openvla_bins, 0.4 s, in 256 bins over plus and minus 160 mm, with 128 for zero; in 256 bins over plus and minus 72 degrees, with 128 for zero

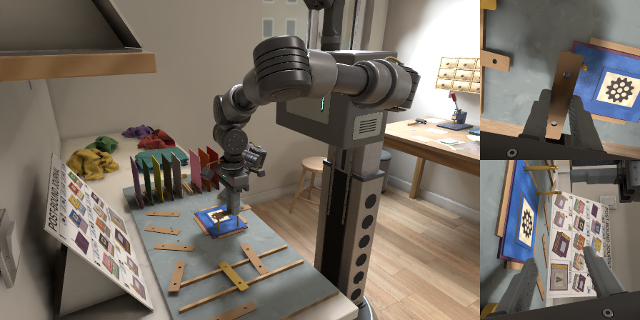R -57 93 1053, -45 43 -78, 12 -84 -53, 54. L -20 139 886, 1 93 35, -46 -31 83, 23. Base. Camera 1371, -1 -93 -36

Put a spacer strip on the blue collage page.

130 98 98 132 111 141 126 119 133 141 128 128 129 0 128 128 128
